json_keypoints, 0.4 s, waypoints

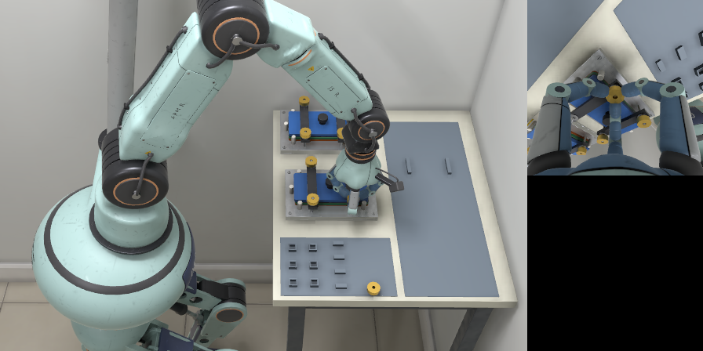R 385 59 51, 0 0 -100, -94 -34 0, 20, tips 0 -18 132, 16 9 132, -15 9 132. Base. Camera 194 -843 1209, 0 64 -77, 100 -1 -1
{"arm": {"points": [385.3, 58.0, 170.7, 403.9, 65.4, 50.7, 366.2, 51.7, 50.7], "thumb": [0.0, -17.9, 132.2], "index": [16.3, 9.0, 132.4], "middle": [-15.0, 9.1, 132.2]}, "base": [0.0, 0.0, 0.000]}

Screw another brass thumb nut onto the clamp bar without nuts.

{"arm": {"points": [385.3, 58.1, 171.7, 405.7, 71.7, 51.7, 364.4, 45.4, 51.7], "thumb": [0.0, -22.4, 132.3], "index": [19.9, 11.5, 132.8], "middle": [-19.1, 11.5, 132.6]}, "base": [-0.2, 0.0, 0.000]}
